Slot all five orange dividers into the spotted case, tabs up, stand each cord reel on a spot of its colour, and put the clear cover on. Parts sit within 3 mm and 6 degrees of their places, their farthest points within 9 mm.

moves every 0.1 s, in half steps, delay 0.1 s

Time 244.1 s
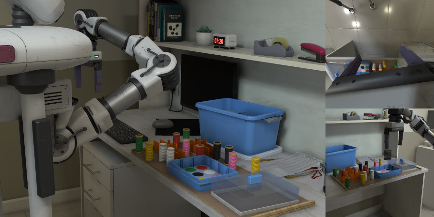C512 R438564619500600499432500573110e502541566

hold
B501502499
B505507495
B510514490
B516521485
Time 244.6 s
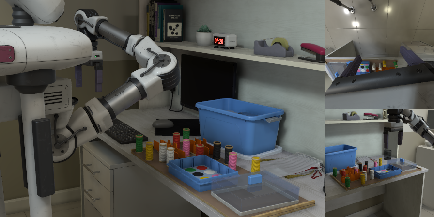C512 R439564621500600499433500574110e502541568

B521527480
B524532476
B527536474
B529538472
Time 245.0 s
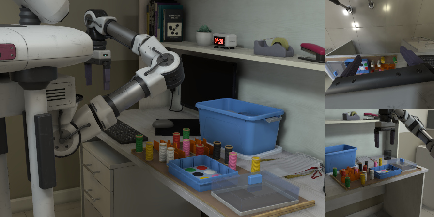C512 R446564634500600499438500579110e506541576

B531539471
B531540471
B530539471
B528537473
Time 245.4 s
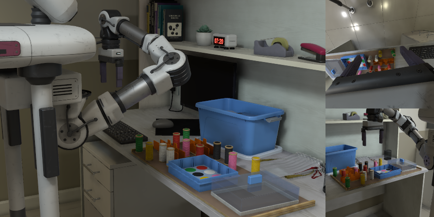C512 R457564650500600499445501584110e511541587

B525533475
B521528479
B517523483
B513517488
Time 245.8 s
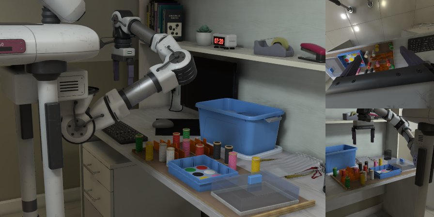C512 R466564660500600499451501587110e516541594

B508510492
hold
hold
hold
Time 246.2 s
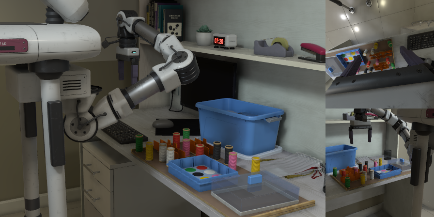C512 R468564662500600499452500588110e517541596

hold
hold
hold
R507510503500508500496
R514520507500518500500
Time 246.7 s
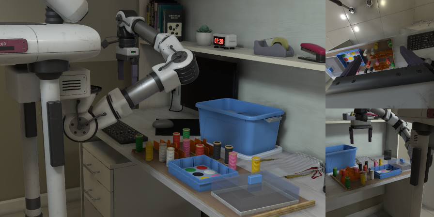C512 R468565662500600499454501589110e517541595

R522530510500528500500
R527536513500534500496
R529538514500538500500
R528538515500538500496
